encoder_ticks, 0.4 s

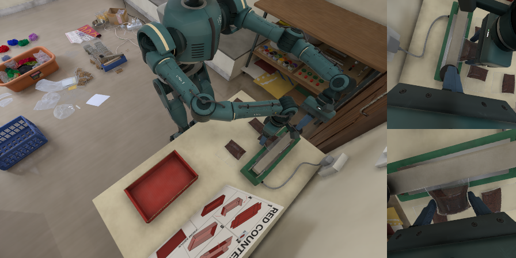R joints 80 7 -82 61 73 -89 54, 568 -18 78, 10 -1 -99, -1 -100 1, 76. L joints 85 14 -75 42 102 -82 -63, 630 70 154, 1 -48 -88, -100 -1 0, 0. Torso joints 357. Base. Camera 597 -526 779, -35 35 -87, 67 74 3
2957,2124,1121,2743,2877,1040,2664,76,3016,2210,1193,2526,3211,1114,1328,0,357,0,0,2048

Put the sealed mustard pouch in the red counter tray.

2957,2119,1121,2731,2879,1041,2658,76,3003,2196,1184,2501,3204,1116,1316,0,356,0,0,2048
